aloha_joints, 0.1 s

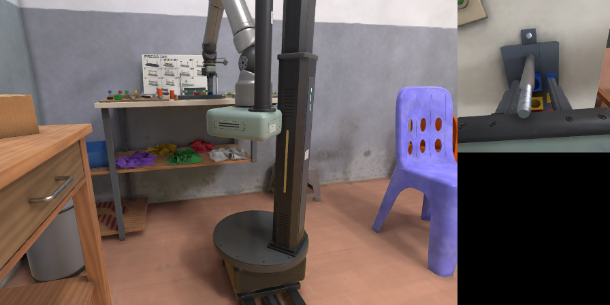R joints 21 24 -15 109 9 48 -87, 442 -260 849, 1 1 -100, -72 70 0, 42. Torso joints 402. Base. Camera -423 909 876, 52 -81 -26, -84 -54 -1
[0.364, 0.419, -0.265, 1.900, 0.160, 0.836, -1.512, 0.39, 0.402, 0.000, 0.000, 0.000]

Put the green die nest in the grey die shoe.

[0.328, 0.376, -0.285, 1.901, 0.146, 0.882, -1.422, 0.39, 0.402, 0.000, 0.000, 0.000]
